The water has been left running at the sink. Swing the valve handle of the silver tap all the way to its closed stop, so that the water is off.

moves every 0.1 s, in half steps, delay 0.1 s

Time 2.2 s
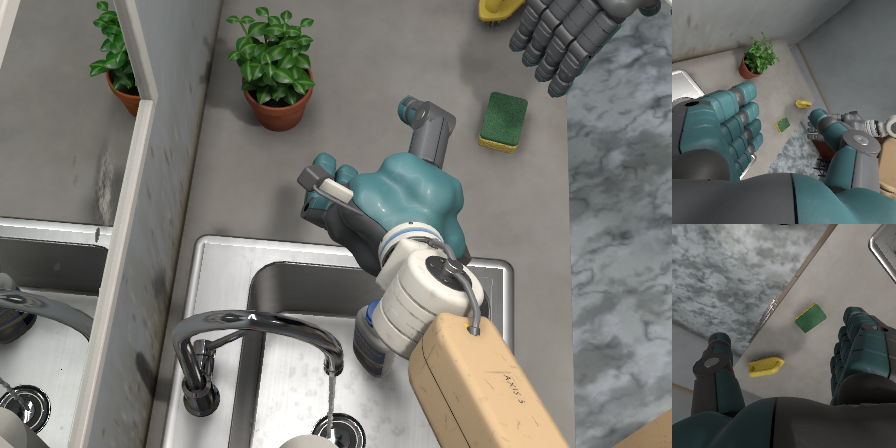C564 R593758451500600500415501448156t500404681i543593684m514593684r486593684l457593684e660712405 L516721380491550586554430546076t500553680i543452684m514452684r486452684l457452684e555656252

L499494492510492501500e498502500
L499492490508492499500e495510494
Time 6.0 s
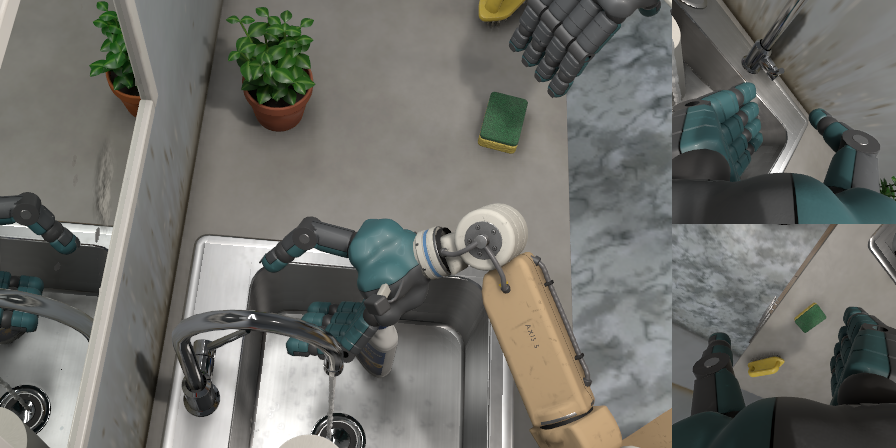C564 R593758451500600500415501448156t500404681i543593684m514593684r486593684l457593684e660712405 L493787365415553493456438565074t500552681i543452684m514452684r486452684l457451684e586773298

L504492498
hold
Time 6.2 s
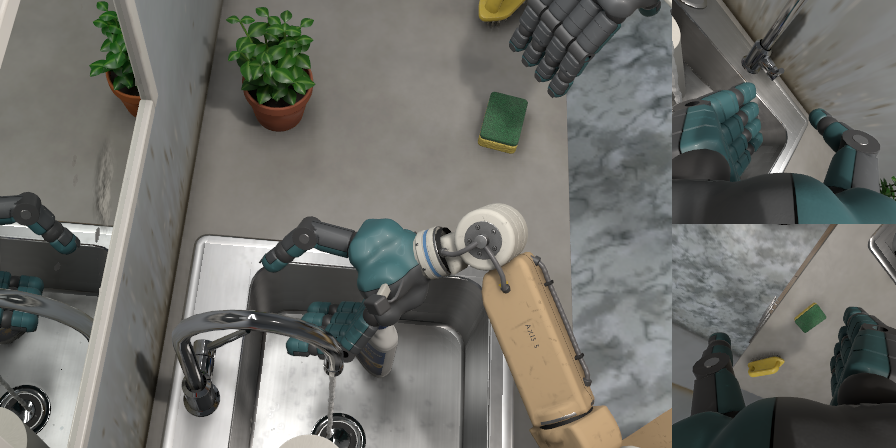C564 R593758451500600500415501448156t500404681i543593684m514593684r486593684l457593684e660712405 L493786365415553493456438565074t500552681i543452684m514452684r486452684l457452684e586773298

L504494498
hold
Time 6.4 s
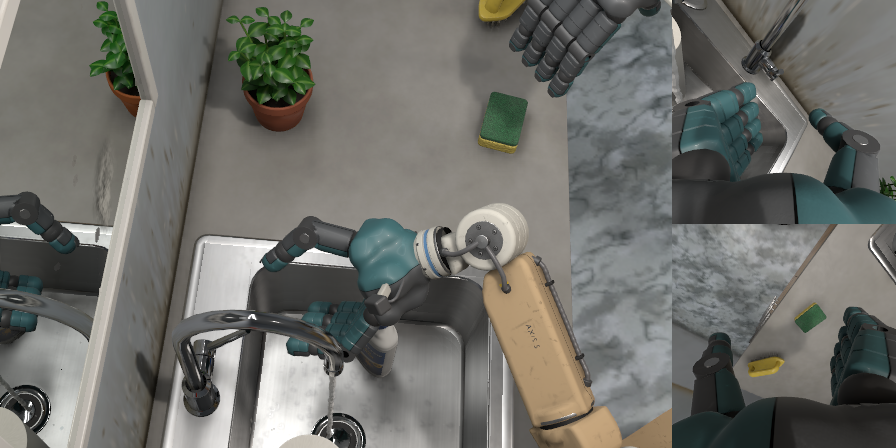C564 R593758451500600500415501448156t500404681i543593684m514593684r486593684l457593684e660712405 L493786365415553493456438565074t500552681i543451684m514451684r486452684l457451684e586773298

hold
L486502499500500502500
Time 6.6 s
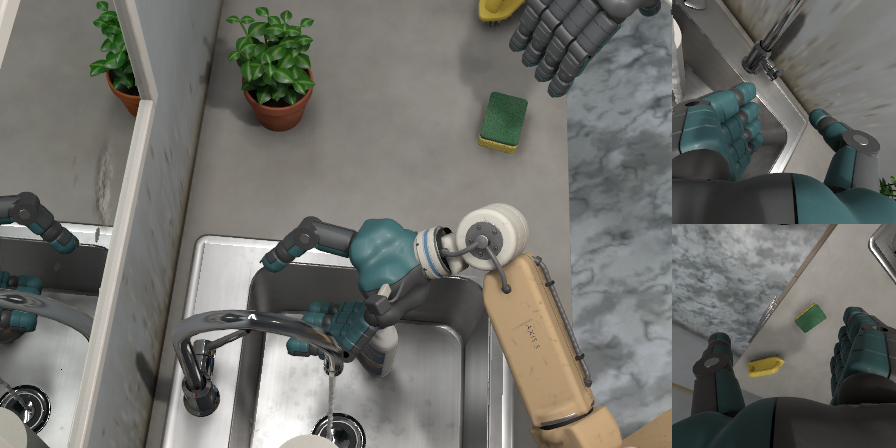C564 R593758451500600500415501448156t500404681i543593684m514593684r486593684l457593684e660712405 L493786365415553493456438565074t500552681i543452684m514452684r486452684l457452684e586773298

L466508501498502504500
L450512503498502504500
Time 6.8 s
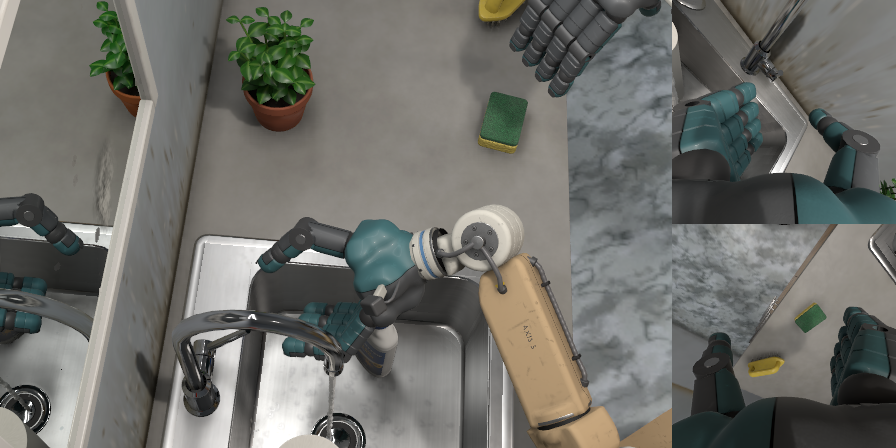C564 R593758451500600500415500448156t500404681i543593684m514593684r486593684l457593684e660712405 L489787365415551493457438566074t500552681i543452684m514452684r486452684l457452684e584772298

L442514503500504504500
L446506503500504504500
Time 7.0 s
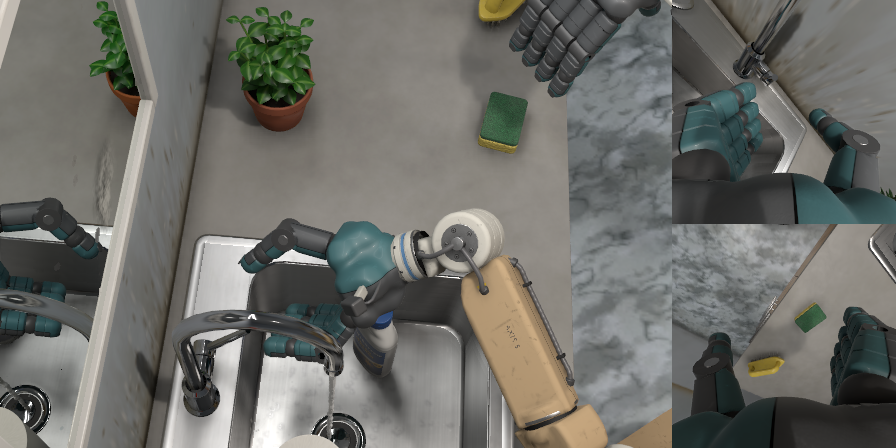C564 R593758451500600500415500448156t500404681i543593684m514593684r486593684l457593684e660712405 L482789365414550494459438566074t500552681i543452684m514452684r486452684l457452684e581770298

L456496502498504504500
L472484503499504506500
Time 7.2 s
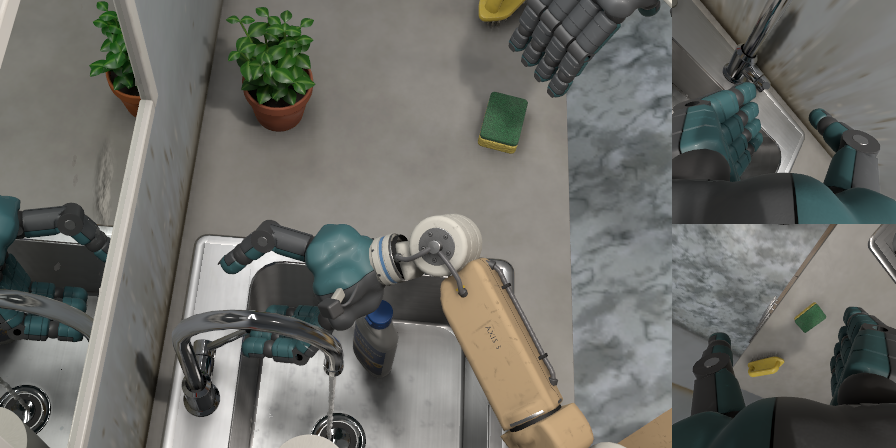C564 R593758451500600500415501448156t500404681i543593684m514593684r486593684l457593684e660712405 L477790365413549495461437567074t500552681i543452684m514452684r486452684l457452684e578768299

L482476502
L480470504500504504500
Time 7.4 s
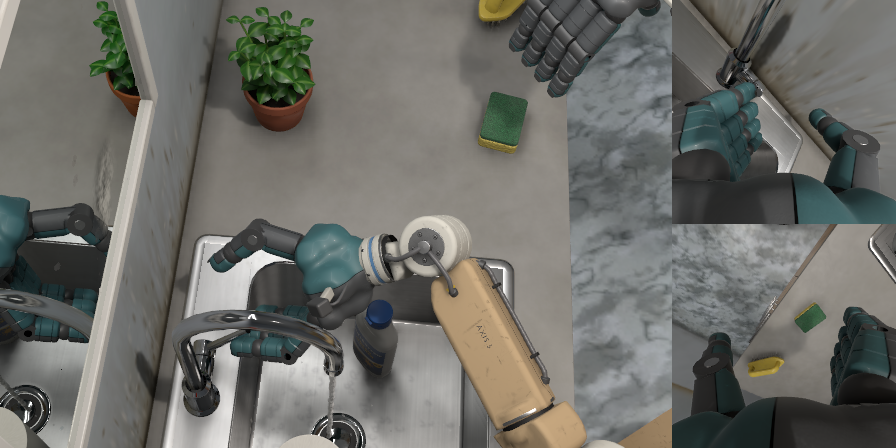C564 R593758451500600500415501448156t500404681i543593684m514593684r486593684l457593684e660712405 L474788365412548494461437567077t500552681i543449684m514449684r486449684l457449684e577767299

L474468506
L473472509i500504499
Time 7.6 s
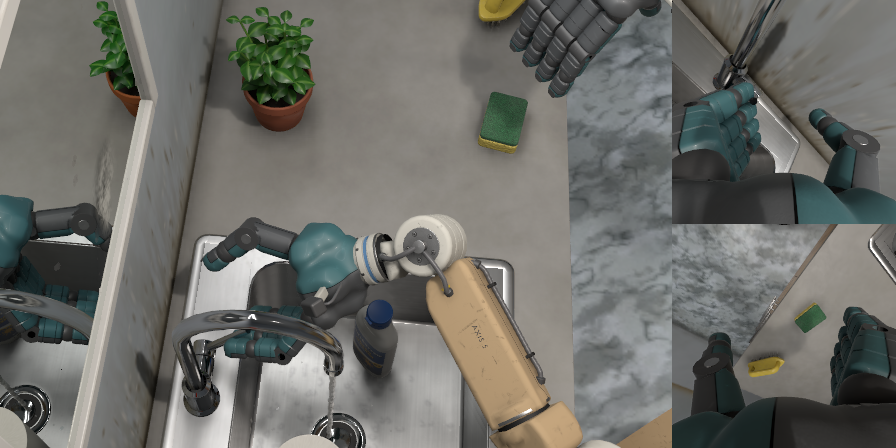C564 R593758451500600500415501448156t500404681i543593684m514593684r486593684l457593684e660712405 L472786365412548495462437567077t500552681i543448684m514448684r486448684l457448684e575766299

L472474507i500505499m500504499
L463472507i500507499
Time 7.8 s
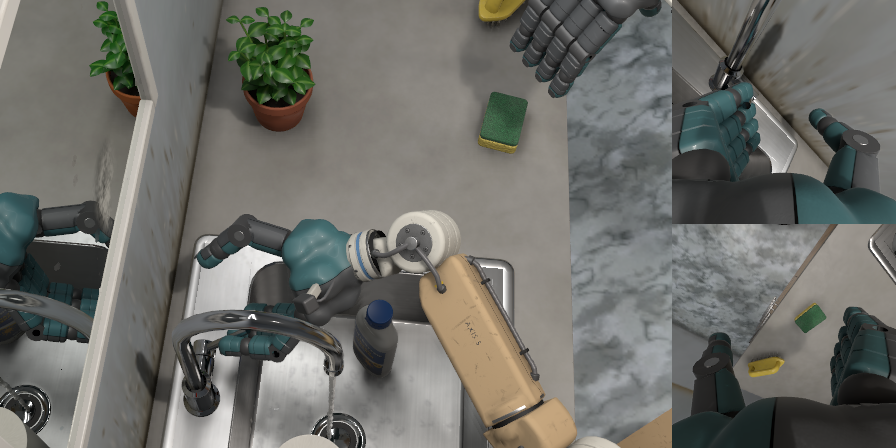C564 R594758451500600500414500448156t500404681i543593684m514593684r486593684l457593684e660711405 L471786365413549494460437567080t500552681i543446684m514446684r486446684l457446684e573765300

L455472508i500509499m500508500
L452478506i500512499m500511500r500507500l500507500
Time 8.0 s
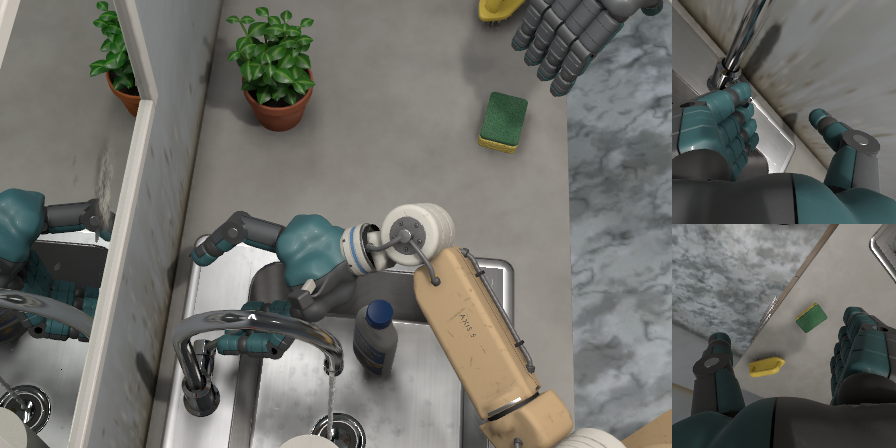C564 R594758451500600500415500448156t500404681i543593684m514593684r486593684l457593684e660711405 L469785366414551492457438565082t500552681i543443683m514443683r486443683l457443683e571762302

R502498496 L448480505i500514499m500513500
L448484505i500517499m500516500
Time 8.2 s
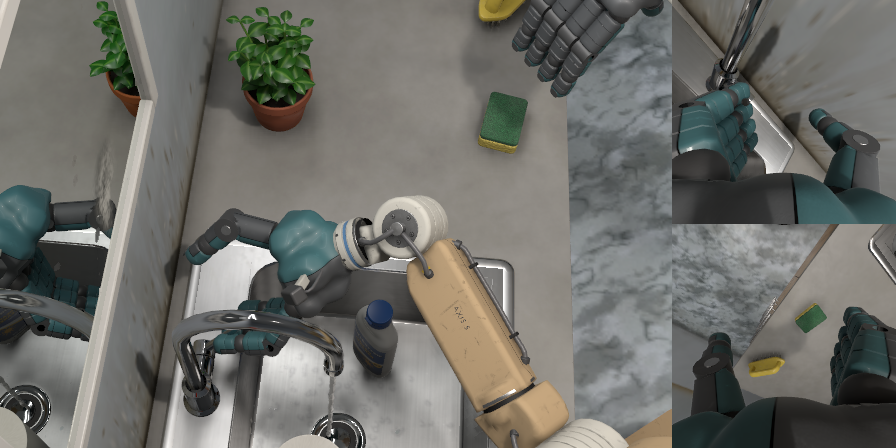C564 R594757451500600500415500448156t500404681i543593684m514593684r486593684l457593684e660710405 L468784366415552491455439565083t500552681i543443683m514443683r486443683l457443683e570761304

L448486505i500519499m500518499
Li500521499m500520499
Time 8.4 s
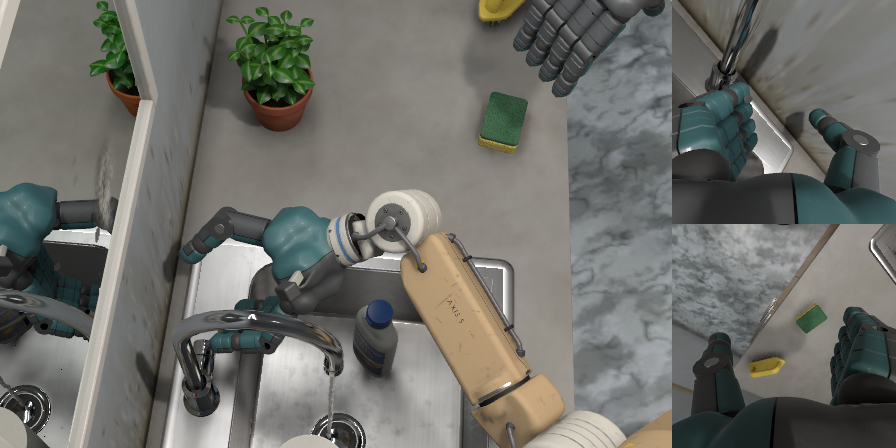C564 R594758451500600500415500448156t500404681i543593684m514593684r486593684l457593684e660710405 L467784366416553490454440565083t500552681i543443683m514443683r486443683l457443683e568759305

L458490504i500522499m500522499
Li500524498m500523499
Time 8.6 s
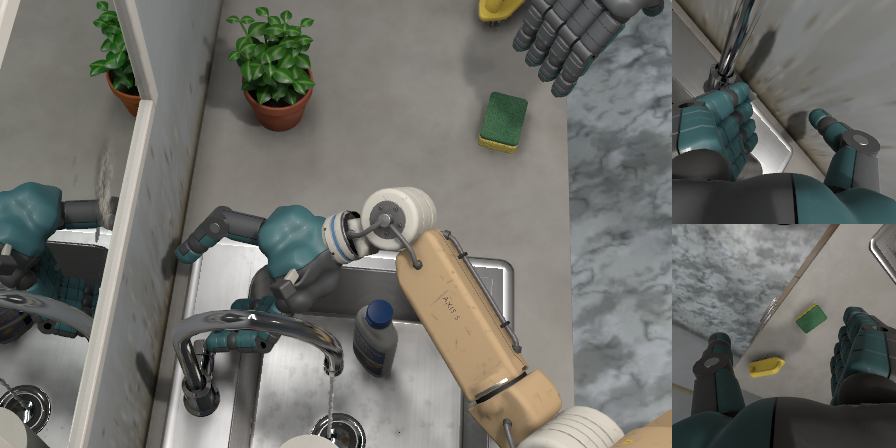C564 R594758451500600500415500448156t500404681i543593684m514593684r486593684l457593684e660710405 L466784366416553489454440565082t500552681i543444683m514444683r486444683l457444683e568759306

L466492503i500524498m500524499
R500498496 Li500524498m500523498
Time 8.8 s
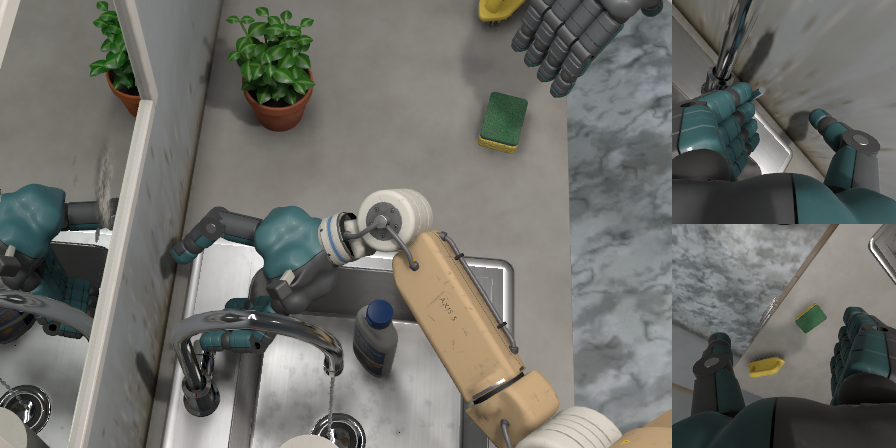C564 R594758451500600500415500448156t500404681i543593684m514593684r486593684l457593684e660710405 L464784365415552489455440566078t500552681i543448683m514448683r486448683l457448683e568759305

Li500523498m500522498
Lm500522498
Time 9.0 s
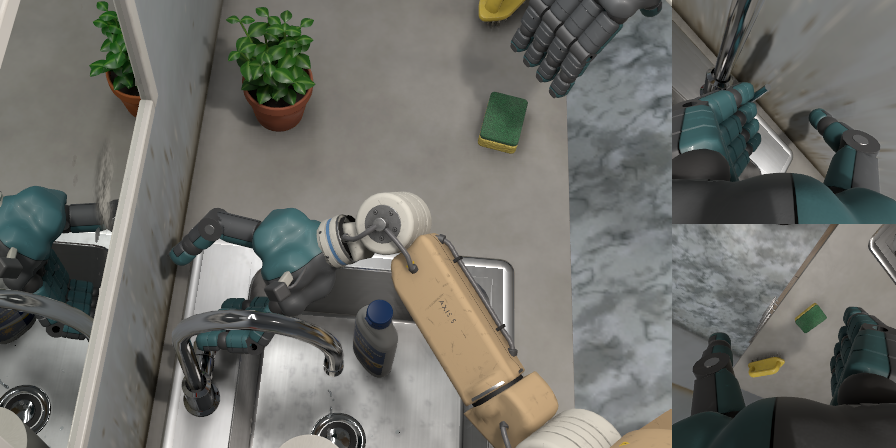C564 R593758451500600500415500448156t500404681i543593684m514593684r486593684l457593684e660710405 L464784365415551490456440566076t500552681i543449683m514449683r486449683l457449683e568759305

R502496498 Li500523497
L475488508m500522498
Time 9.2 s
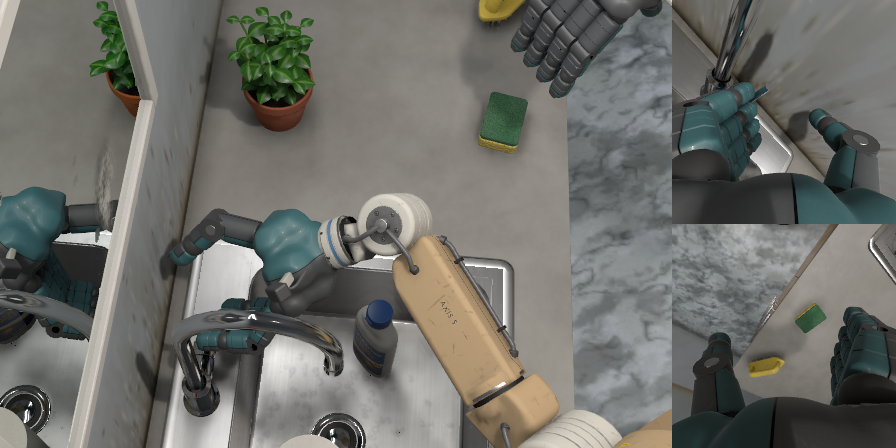C564 R593758451500600500415500448156t500404681i543593684m514593684r486593684l457593684e660710405 L464784365415551490456440566076t500552681i543450683m514450683r486450683l457450683e568759305

L471488511i500523497
L465488511m500522498
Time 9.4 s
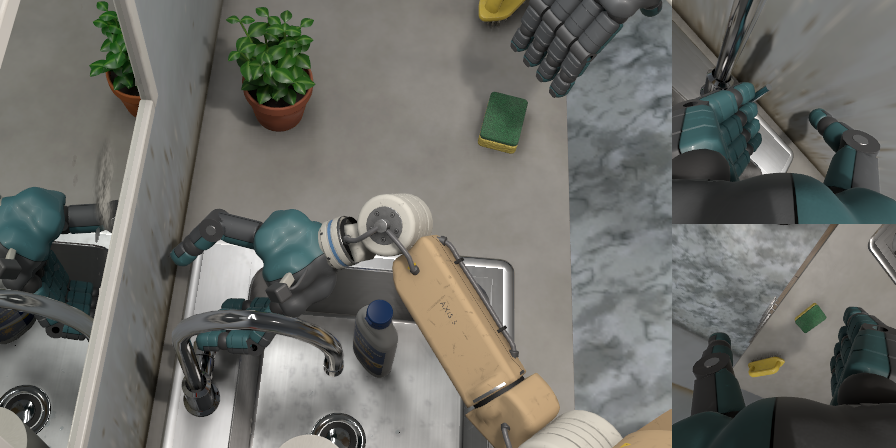C564 R594758451500600500415500448156t500404681i543593684m514593684r486593684l457593684e660710405 L464784365415551489456440566076t500552681i543450683m514450683r486450683l457450683e568759305

R502498498 L461488512i500524497m500523498
L500500498500500500500
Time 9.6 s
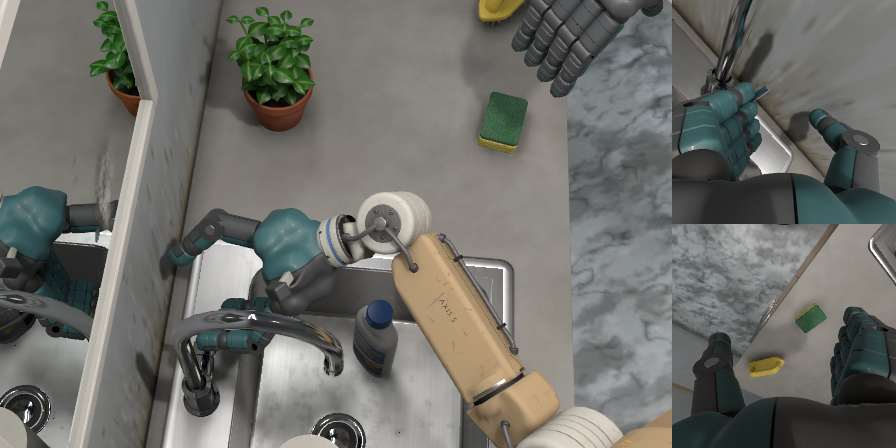C564 R594757451500600500415500448156t500404681i543593684m514593684r486593684l457593684e660710405 L464784365415552488455440566076t500552681i543450683m514450683r486450683l457450683e568758306

Lm500524497
Lm500512499
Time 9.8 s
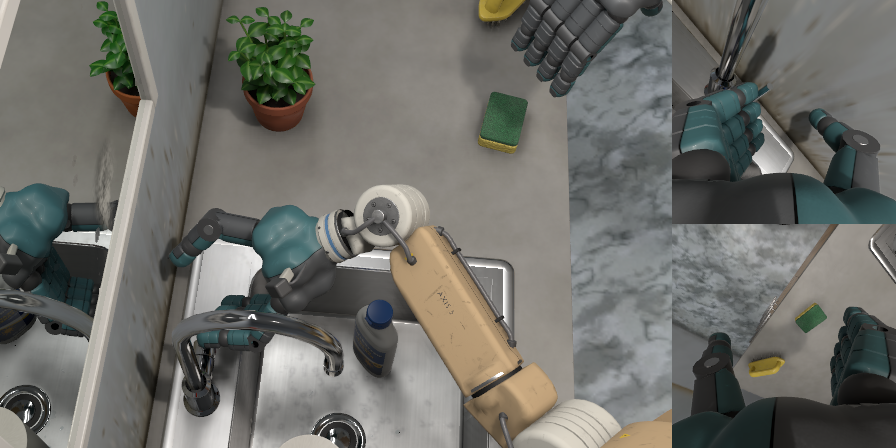C564 R592758451501600500415501448156t500404681i543593684m514593684r486593684l457593684e660710405 L464785365417553485451442565068t500552681i543457683m514457683r486457683l457457683e568758307

L498492502m500502500
R508494495 Li500514498m500500501
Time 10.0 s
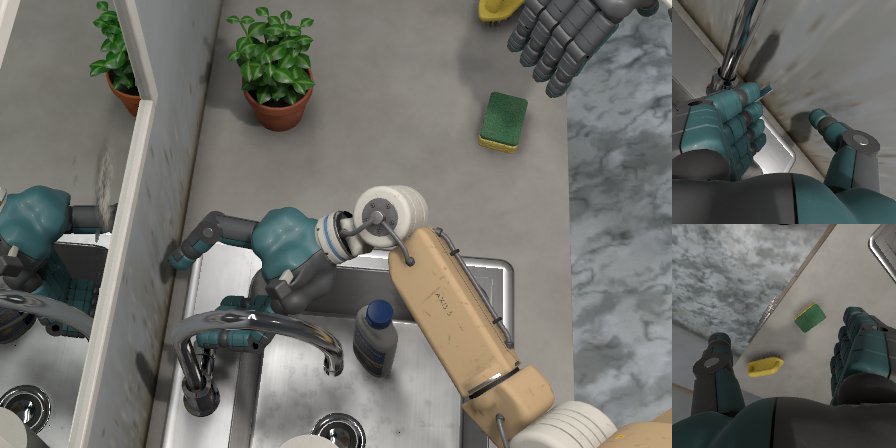C564 R593758451500600500415501448156t500404681i543593684m514593684r486593684l457593684e660711405 L465785365416553486452441565068t500552681i543458683m514458683r486458683l457458683e568759306

Li500513498m500499500
L502492504t500501500i500512499m500497501r500493501l500493501
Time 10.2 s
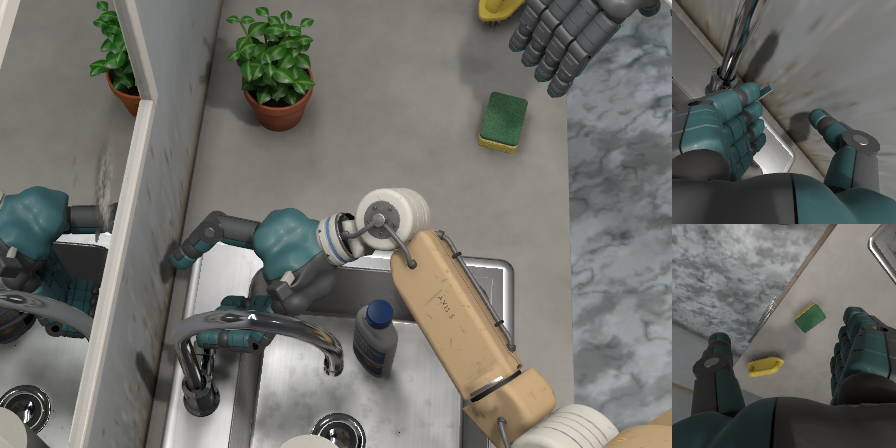C564 R593758451500600500415500448156t500404681i543593684m514593684r486593684l457593684e660710405 L465785365416552487453441565069t500552681i543457683m514457683r486457683l457457683e568759306

L527484508t500506500i500505500m500490501r500488501l500488501
R508496497 L555478513t500512500i500498501m500484501r500483500l500483500
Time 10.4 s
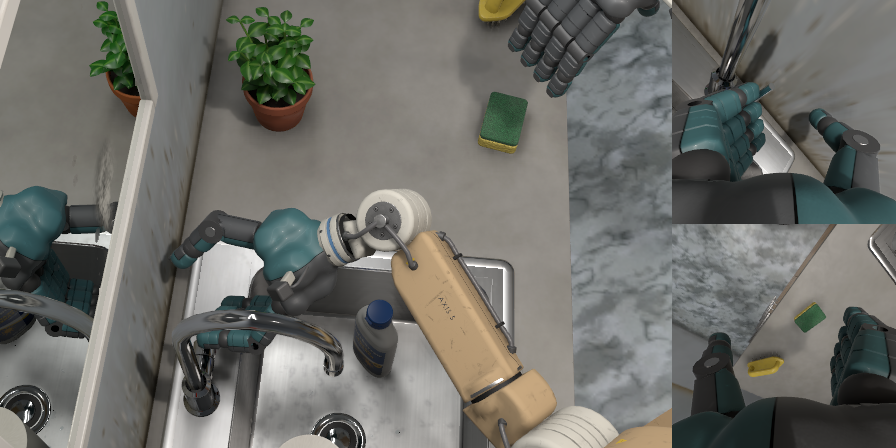C564 R592758451501600500415501448156t500404681i543593684m514593684r486593684l457593684e660710405 L466784365415552488454440566071t500552681i543455684m514455684r486455684l457455684e569760305

L586470516t500517500i500488501m500479500r500479500l500479500
L600466515t500520500i500479500m500477500r500477500l500477500
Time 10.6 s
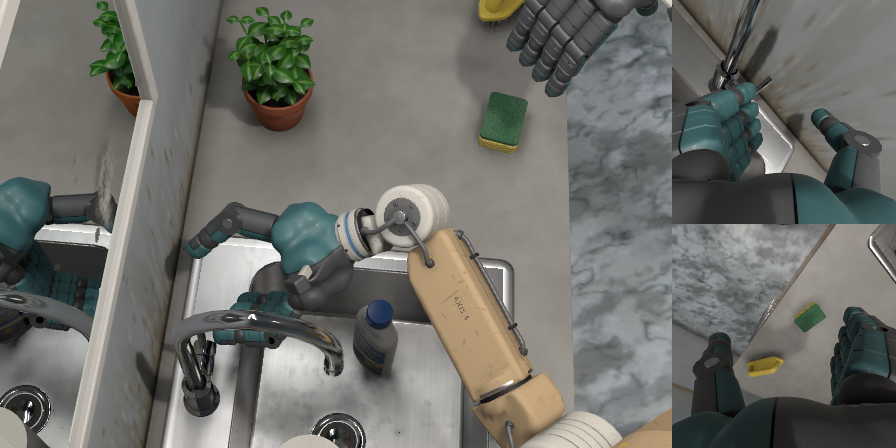C564 R592758451501600500414501448156t500404681i543593684m514593684r486593684l457593684e660711405 L475782368415552489455440566088t500560681i543446684m514446684r486446684l457446684e573763305

L598466515t500521499i500478499m500477499r500477499l500477499
L586472514t500517500i500479499m500479499r500479499l500479499
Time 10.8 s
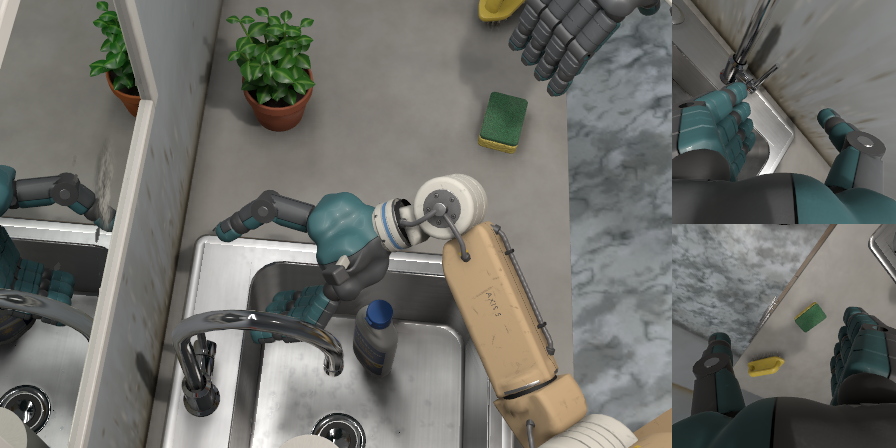C564 R593758451500600500414500448156t500404681i543593684m514593684r486593684l457593684e660711405 L488777370415551489456440567119t500573681i543428684m514428684r486428684l457428684e579767306

L567478512t500519500i500485500m500485500r500485500l500485500
L549484508t500518501i500482500m500482500r500482500l500482500
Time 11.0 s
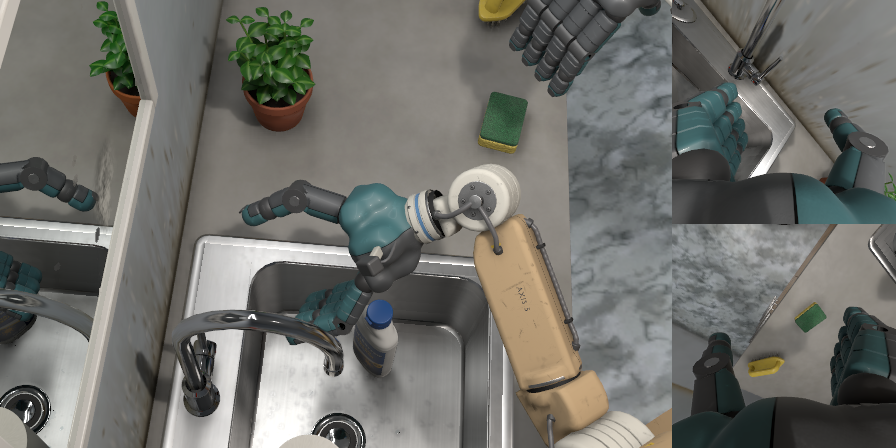C564 R593758451500600500415501448156t500404681i543593684m514593684r486593684l457593684e660711405 L493776371415551489456440567134t500580681i543420684m514420684r486420684l457420684e584769308

L526490502
L510494499
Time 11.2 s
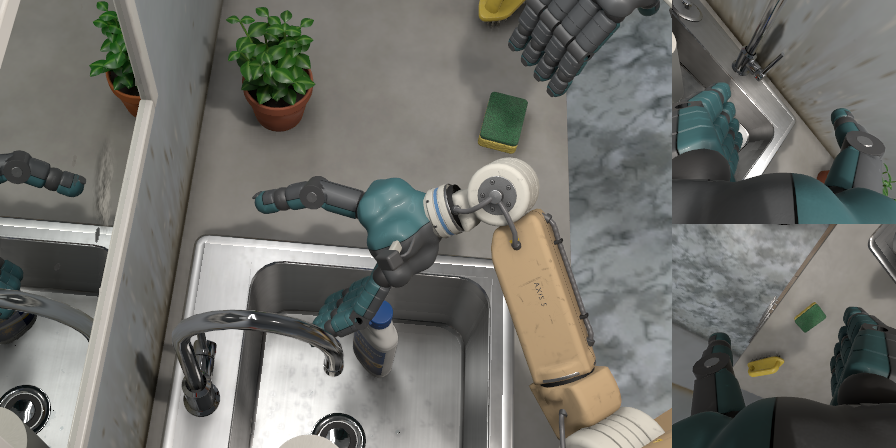C564 R593758451500600500415501448156t500404681i543593684m514593684r486593684l457593684e660711405 L496775372415551489456440567156t500592682i543409684m514409684r486409684l457409684e586770309

Lt500506499i500497500m500497500r500497500l500497500
L504496500i500499500m500499500r500499500l500499500
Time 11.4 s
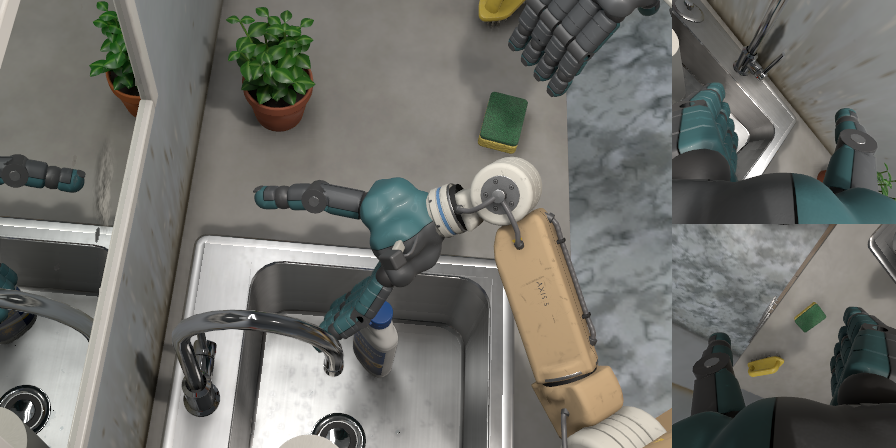C564 R593758451500600500415501448156t500404681i543593684m514593684r486593684l457593684e660711405 L496775372415551489455440567156t500594681i543407684m514407684r486407684l457407684e586770309

hold
R508496495
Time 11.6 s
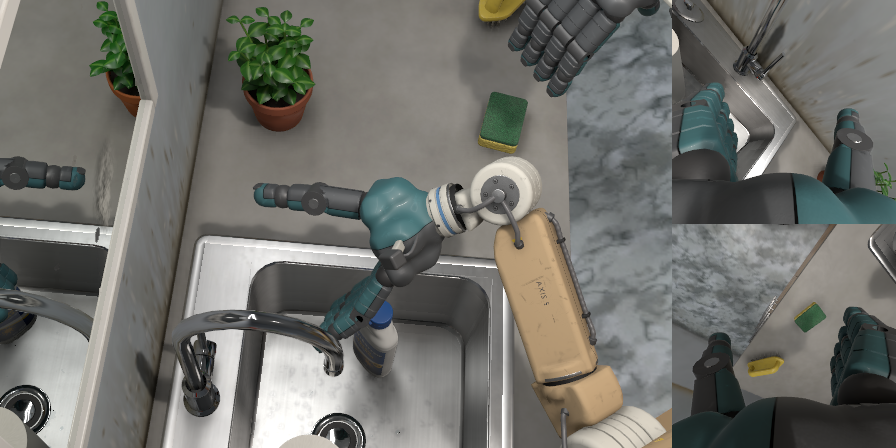C564 R593758451500600500415501448156t500404681i543593684m514593684r486593684l457593684e660711405 L496775372415551489455440567156t500597681i543407684m514407684r486407684l457407684e586770309

L506496499
hold
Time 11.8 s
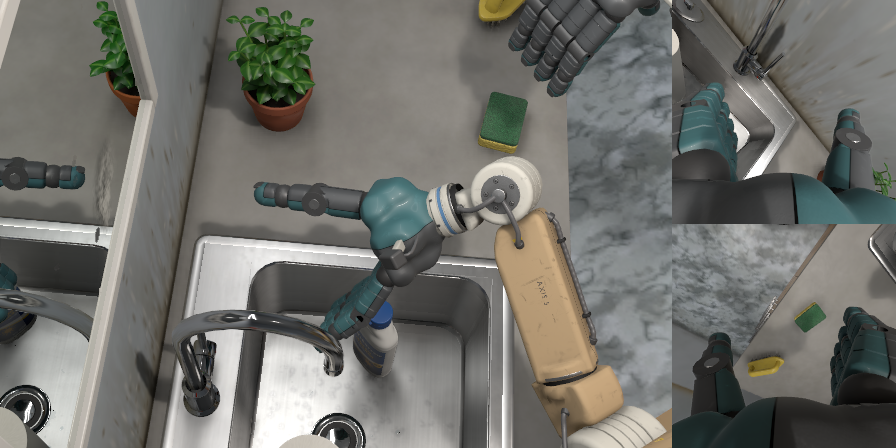C564 R593758451500600500414501448156t500404681i543593684m514593684r486593684l457593684e660711405 L496775372415551489455440567156t500597680i543407684m514407684r486407684l457407684e586770309

R508498495
hold
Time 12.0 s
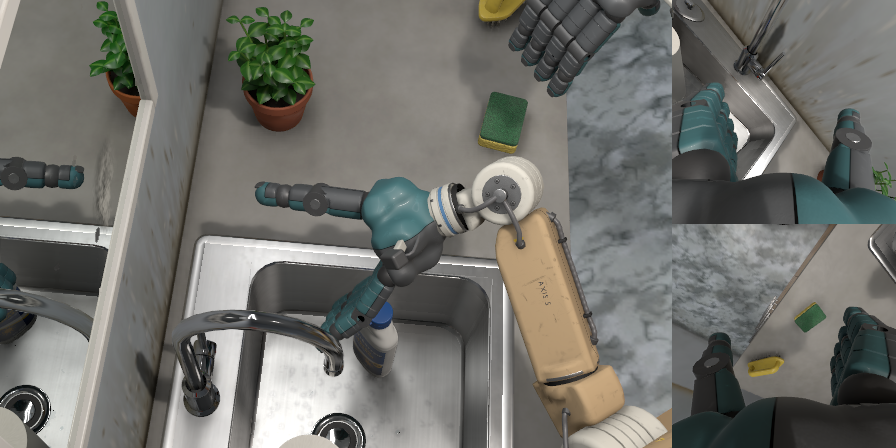C564 R593758451500600500415501448156t500404681i543593684m514593684r486593684l457593684e660711405 L496775372415551489455440567156t500597680i543407684m514407684r486407684l457407684e586770309

hold
hold
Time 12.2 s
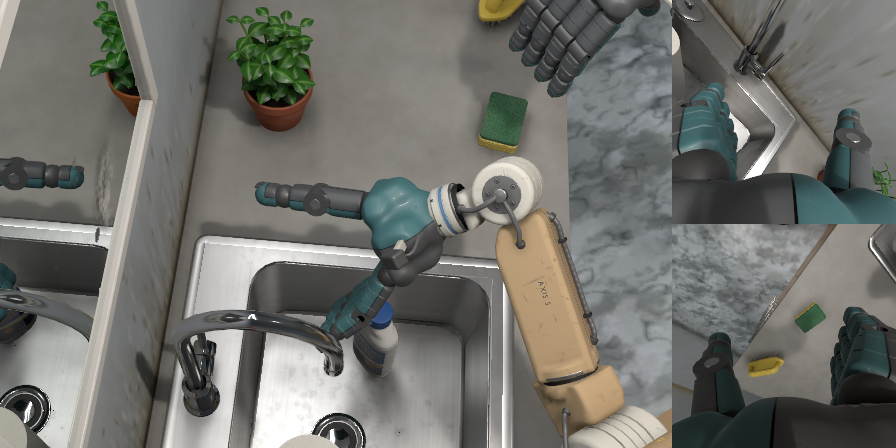C564 R593758451500600500415501448156t500404681i543593684m514593684r486593684l457593684e660711405 L496775372415551489455440567156t500597680i543407684m514407684r486407684l457407684e586770309

hold
hold
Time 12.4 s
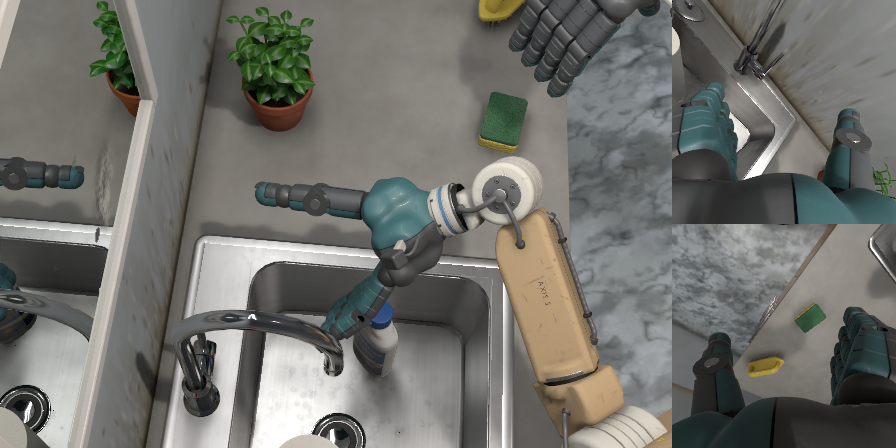C564 R593758451500600500415501448156t500404681i543593684m514593684r486593684l457593684e660711405 L496775372415551489455440567156t500597680i543407684m514407684r486407684l457407684e586770309

hold
hold
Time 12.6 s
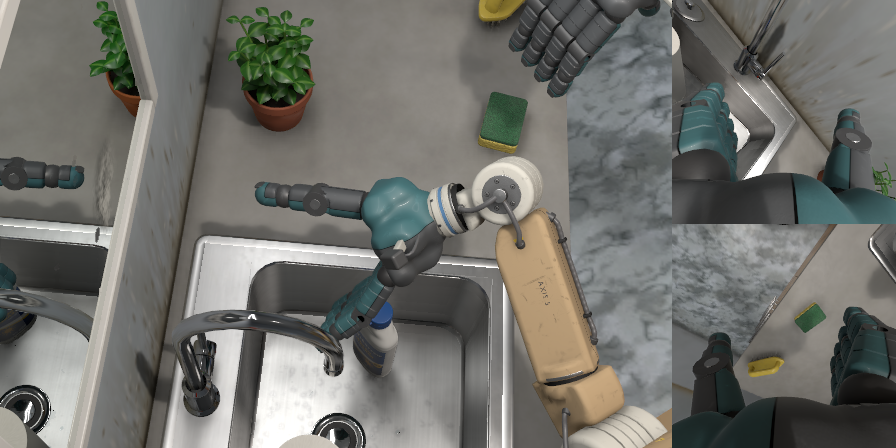C564 R593758451500600500415501448156t500404681i543593684m514593684r486593684l457593684e660711405 L496775372415551489455440567156t500597680i543407684m514407684r486407684l457407684e586770309

hold
hold
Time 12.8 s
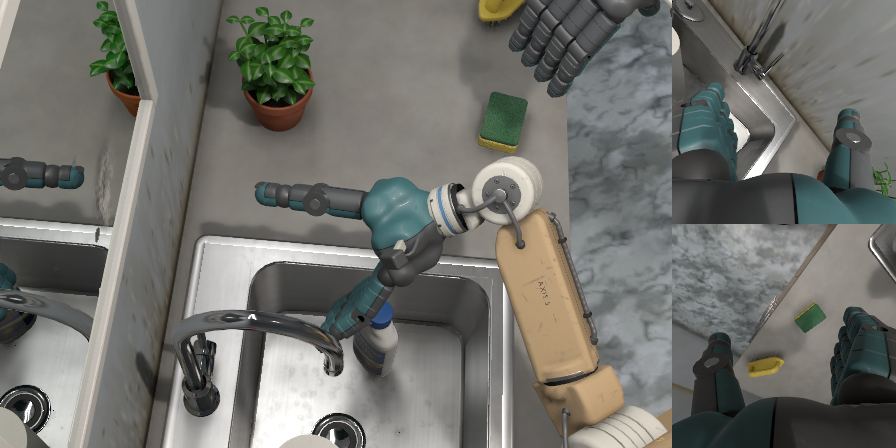C564 R593758451500600500415501448156t500404681i543593684m514593684r486593684l457593684e660711405 L496775372415551489455440567156t500597680i543407684m514407684r486407684l457407684e586770309

hold
hold
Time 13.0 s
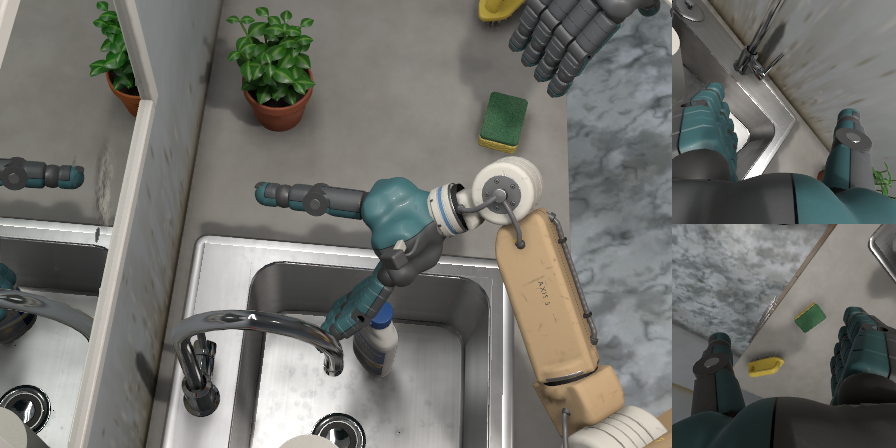C564 R593758451500600500415501448156t500404681i543593684m514593684r486593684l457593684e660711405 L496775372415551489455440567156t500597680i543407684m514407684r486407684l457407684e586770309

hold
hold
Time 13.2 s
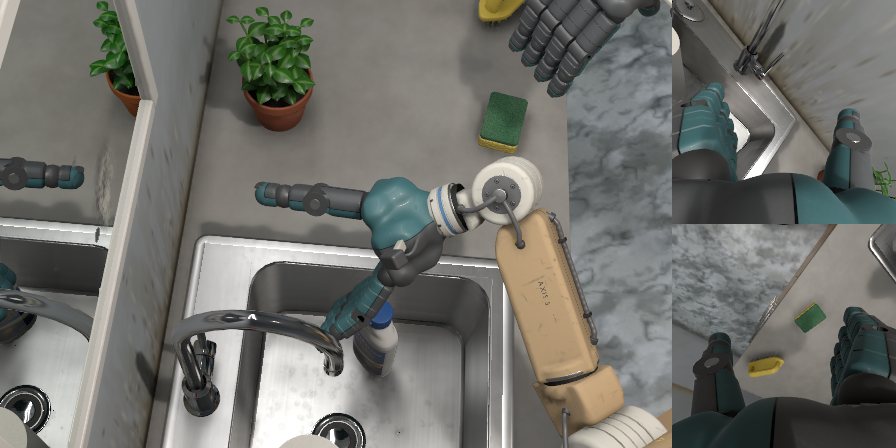C564 R593758451500600500415501448156t500404681i543593684m514593684r486593684l457593684e660711405 L496775372415551489455440567156t500597680i543407684m514407684r486407684l457407684e586770309

hold
hold
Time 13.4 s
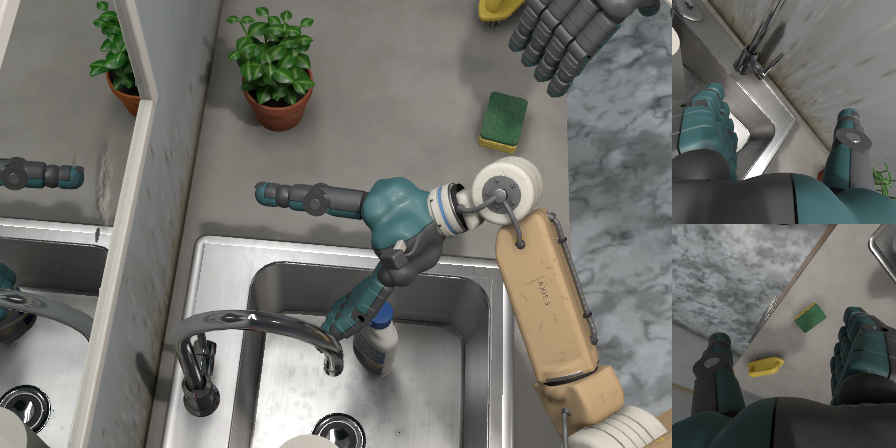C564 R593758451500600500415501448156t500404681i543593684m514593684r486593684l457593684e660711405 L496775372415551489455440567156t500597681i543407684m514407684r486407684l457407684e586770309

hold
hold
hold
hold
hold
hold
hold
hold
hold
hold
hold
hold
hold
hold
hold
hold
hold
hold
hold
hold
hold
hold
hold
hold
hold
hold
hold
hold
hold
hold
hold
hold
hold
hold
hold
hold
hold
hold
hold
hold
hold
hold
hold
hold
hold
R508496495
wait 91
done
